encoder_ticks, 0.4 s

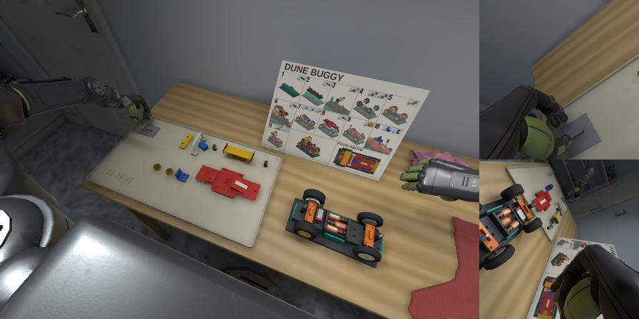R joints 40 68 -45 99 114 -55 -90, 475 -268 160, 43 17 -89, -7 99 15, 0, tips 21 44 80, 17 48 124, 6 43 75, -10 40 66, -22 39 60. L joints 83 76 -114 65 120 -26 -26, 487 585 68, -1 -1 -100, -100 -1 1, 18, tips 15 -30 125, 24 -63 125, 6 -63 125, -10 -40 66, -22 -39 60. Torso joints 445. Base. Head 22 55. Camera 89 28 624, 53 22 -82, 38 -93 0
2503,2820,1534,3178,3347,1425,1023,0,21,44,80,17,48,124,6,43,75,-10,40,66,-22,39,60,2991,2908,746,2791,3416,1753,1755,18,15,-30,125,24,-63,125,6,-63,125,-10,-40,66,-22,-39,60,445,0,0,2048,2301,2670

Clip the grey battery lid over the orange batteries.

2503,2820,1534,3177,3347,1425,1023,0,21,45,80,17,47,125,6,44,75,-10,40,66,-22,39,60,2931,2884,772,2756,3472,1775,1703,18,15,-30,125,24,-64,125,6,-63,125,-10,-40,66,-21,-39,60,445,0,0,2048,2301,2670
